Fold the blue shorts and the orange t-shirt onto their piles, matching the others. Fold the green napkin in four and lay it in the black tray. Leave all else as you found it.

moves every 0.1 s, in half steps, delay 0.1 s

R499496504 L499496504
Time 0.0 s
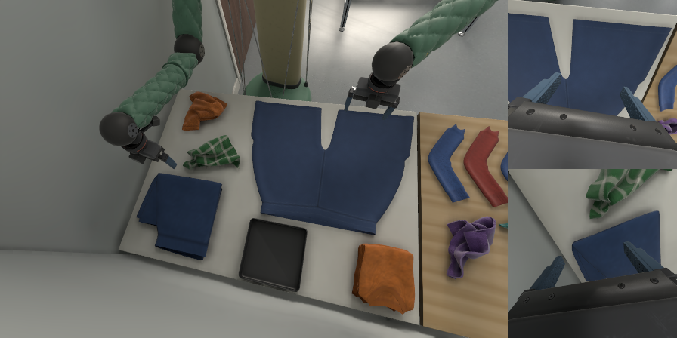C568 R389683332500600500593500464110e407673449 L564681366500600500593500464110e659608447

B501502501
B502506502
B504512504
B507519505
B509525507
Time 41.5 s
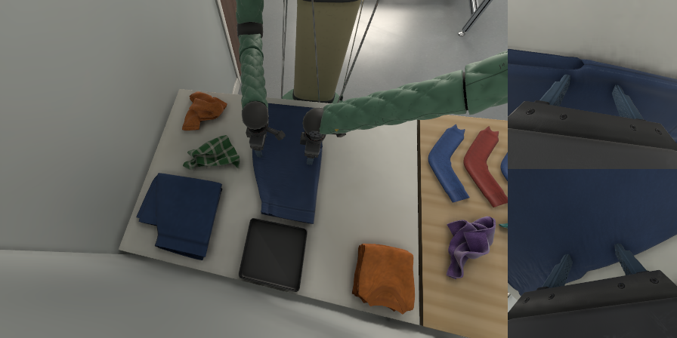C568 R475720360500600500479500402080e467688484 L522720350500600500479500402079e621588336

L501506503
hold
hold
R499502502500500500496 L499504502500500500497
R499504502500500500490 L499504502500500500490
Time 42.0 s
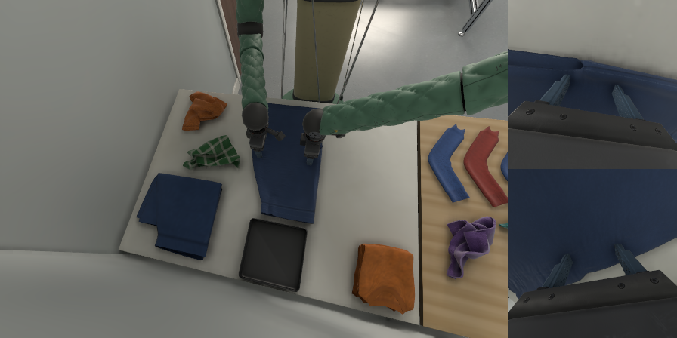C568 R475721360500600500479500402080e467688484 L522721350500600500479500402079e621589336

L501504503500500500490
hold
hold
R501502503500500500490 L501504503500500500490
R501502503500500500490 L501504503500500500490
R499502502500500500503 L501504503500500500490
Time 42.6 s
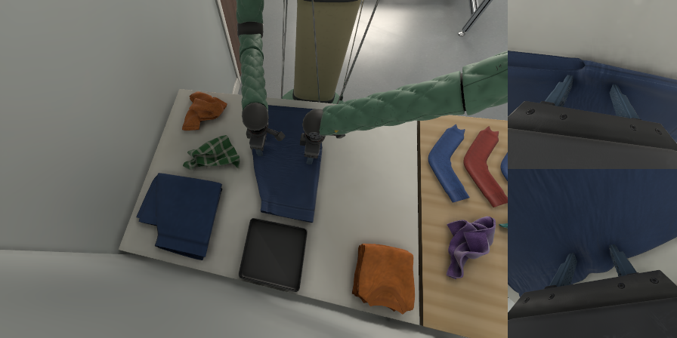C568 R475721360500600500479500402061e467688484 L522721349500600500479500402069e621589336

L501504503500500500493
R501502503500500500494 L501504503500500500495
R501502503500500500490
R501502503500500500490
hold
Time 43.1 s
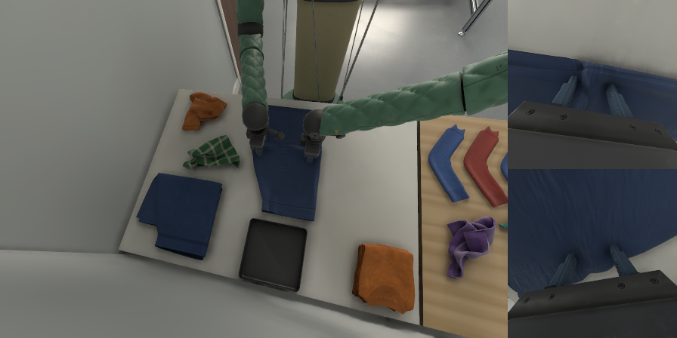C568 R475721360500600500479500402056e467688484 L522721349500600500479500402056e621589336

R499502502500500500493 L501504504500500500490
L501504504500500500490
L501504503500500500503
hold
R501502504500500500493 L501504503500500500494
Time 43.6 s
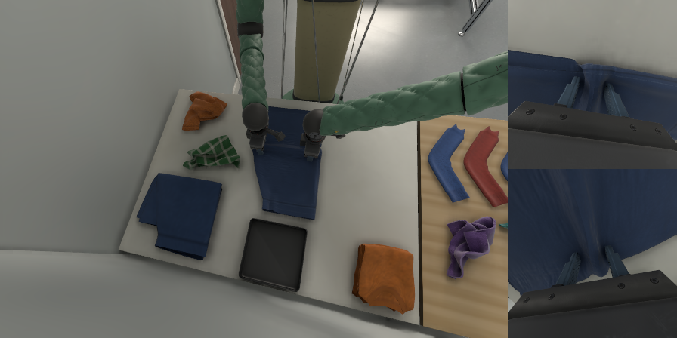C568 R475721360500600500479500402047e467688484 L522721349500600500478500402046e621589336

L501504504500500500490
L501504504500500500490
L501504504500500500503
R499504502500500500492 L501504504500500500494
L501504503500498500490
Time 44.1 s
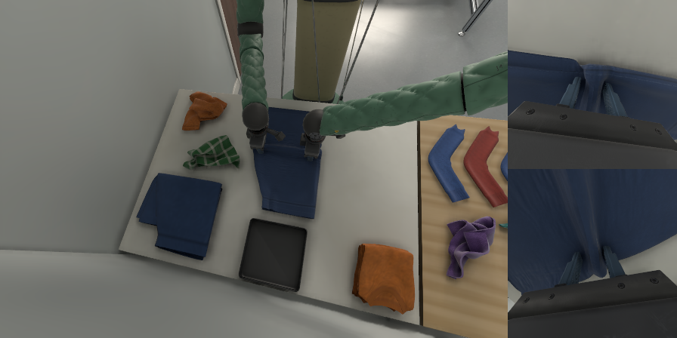C568 R475721360500600500479500402041e467688484 L522721349500600500478500402042e621589336

L501504503500498500490
hold
R499502504502500501493 L501504504500500500493
Re493498489
R501504503500500500500
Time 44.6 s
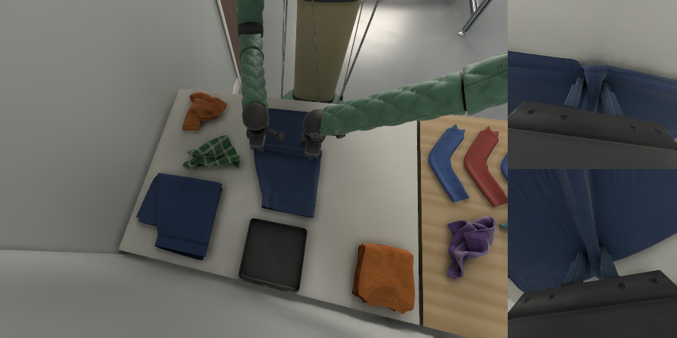C568 R475721360500600500479500402027e467688484 L522721349500600500479500402030e621589336

hold
hold
R499504502500500500492 L501504503501500498492
hold
L501504503500500500500
